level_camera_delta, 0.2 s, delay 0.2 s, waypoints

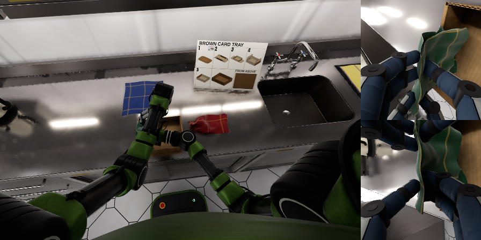R -183 750 334, -75 57 33, 63 77 10, 0, tips 0 -9 147, 12 9 148, -12 8 148. L -192 750 401, -74 64 -22, 63 77 10, 0, tips 0 9 146, 12 -8 148, -12 -6 148. Base. Camera 893, 0 88 48, 100 0 0

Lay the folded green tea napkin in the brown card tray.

R517512502500500498500t500517492i500488495m500488494 L517512503500500499501t500486494i500512495m500512495
